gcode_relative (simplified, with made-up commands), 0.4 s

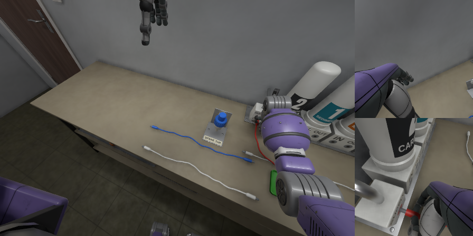R 611 -272 33, 43 35 -83, -20 -86 -47, 1, tips 16 36 106, 18 57 109, 6 45 62, -10 43 55. L 459 153 472, 0 0 -100, -100 0 0, 96, tips 15 12 123, 21 -106 124, 4 -106 125, -13 -107 122. Base. Head 14 52. Camera 129 18 589, 60 15 -79, 24 -97 0

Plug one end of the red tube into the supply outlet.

T1 G91 G1 X-6.0 Y1.2 Z0.2 A0.0 B0.0 C0.0 S0.0
